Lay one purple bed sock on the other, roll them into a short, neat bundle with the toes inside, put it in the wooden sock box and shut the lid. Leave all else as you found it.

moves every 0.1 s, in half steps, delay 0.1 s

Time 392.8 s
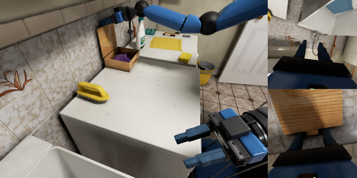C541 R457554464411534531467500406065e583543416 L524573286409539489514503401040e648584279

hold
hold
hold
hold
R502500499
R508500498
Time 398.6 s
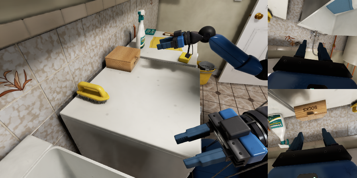C541 R534576437411534531467500406065e653585388 L524573286409539489514503401040e648584279

hold
hold
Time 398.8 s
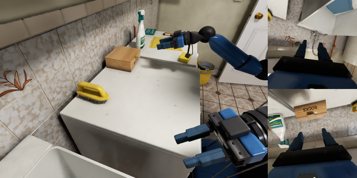C541 R534576437411534531467500406065e653586388 L524573286409539489514503401040e648584279

done
